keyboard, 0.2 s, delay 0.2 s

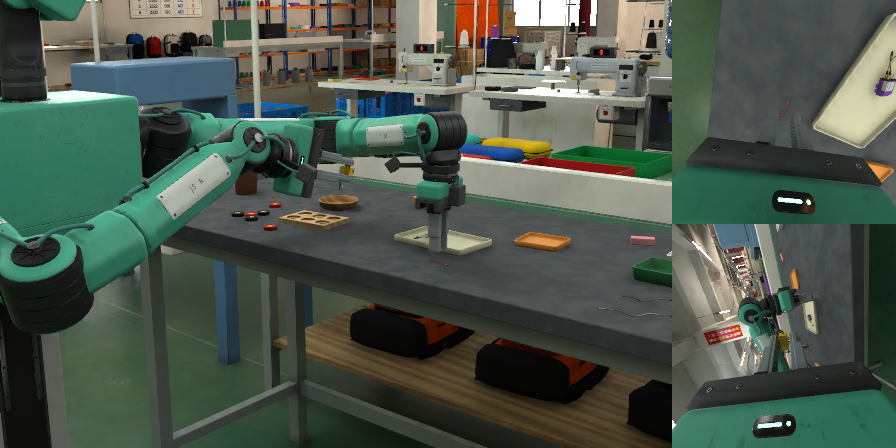R 9 255 1408, 75 27 60, -21 96 -17, 16. L 184 421 1538, -2 100 -1, 51 1 86, 20. Camera 458, 0 24 97, 100 1 0

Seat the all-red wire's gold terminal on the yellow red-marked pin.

R> x16 L> f1
